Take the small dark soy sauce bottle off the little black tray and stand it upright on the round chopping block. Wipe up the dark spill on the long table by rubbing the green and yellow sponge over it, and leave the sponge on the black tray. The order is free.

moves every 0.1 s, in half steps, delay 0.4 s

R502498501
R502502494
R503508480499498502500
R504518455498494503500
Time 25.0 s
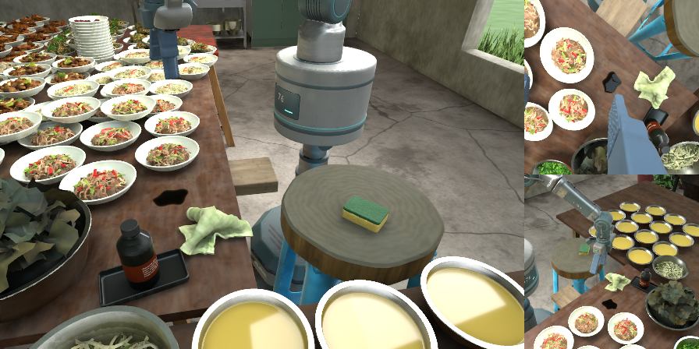C534 R448563441500600500553500415090e506449500

R507526432494488508500
R509534413491484511500
R511538407490480513500
R510540403489478514500
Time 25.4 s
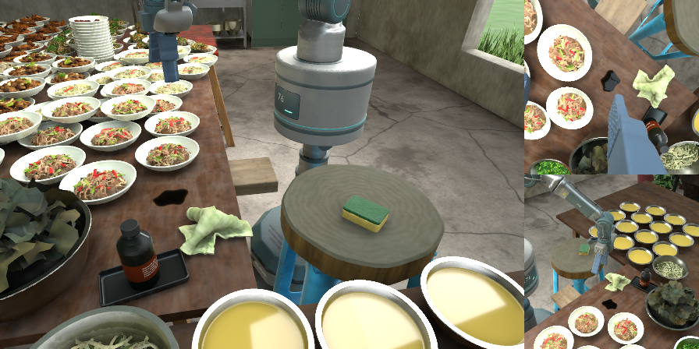C534 R448564437500600500554500416090e505450498

R510538403486478515500
R510538403485478513500
R510538403485476513500
R508540402485476513500
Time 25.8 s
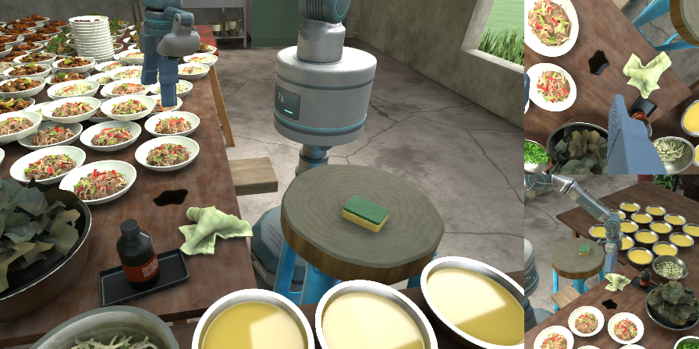C534 R450573418492600494565500424090e505456488

R510540403483478512500
R510542403483478509500
R508542405483476509500
R505546410484480510500
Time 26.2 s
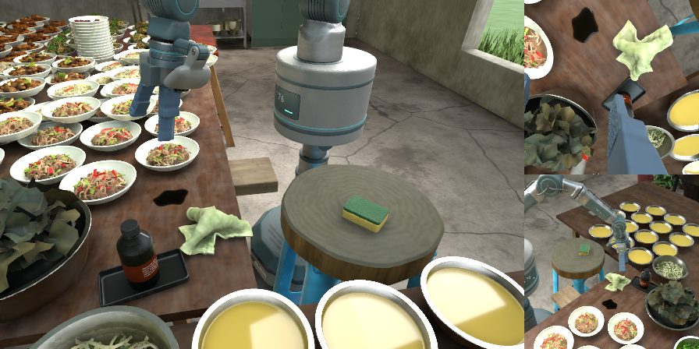C534 R452581400486598484575500434090e505465477

R503548418487484507500
R501544440489490504500
R496536466493496502500
R495520486
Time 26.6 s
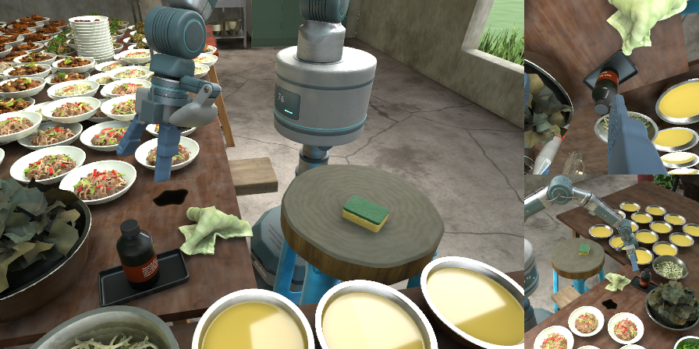C534 R454592376482594470586500450090e505477467

hold
hold
hold
R500498503
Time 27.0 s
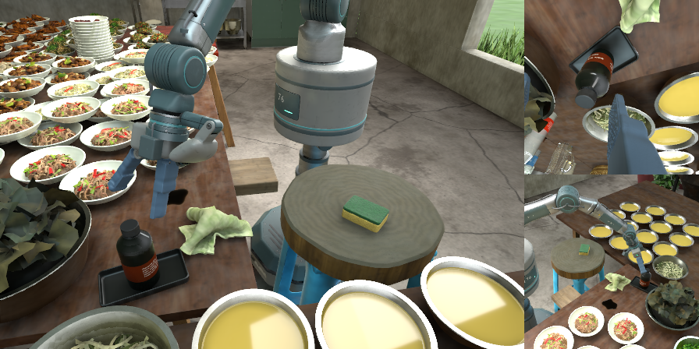C534 R454602364482591464589500455090e504489460

hold
R499496504
R501494506
hold
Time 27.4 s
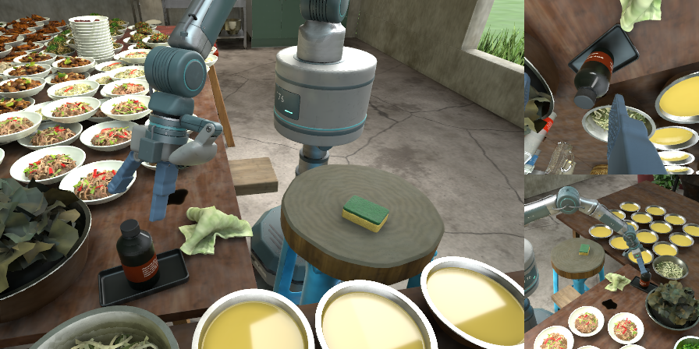C534 R454602364481591463589500455090e504491459

hold
R499500502
R497512498
R495532493
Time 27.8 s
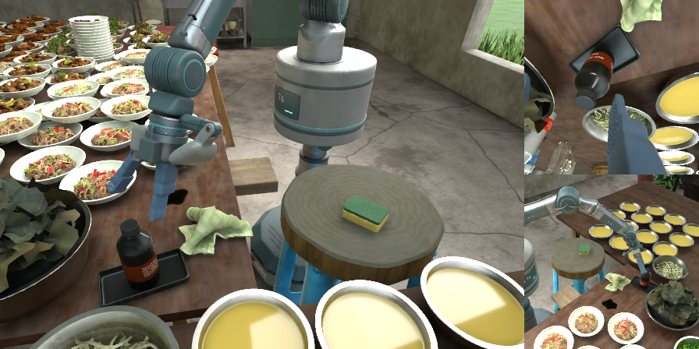C534 R454602364481591463589500455090e503490459

R491558485
R486576479
R486576476
R487564477
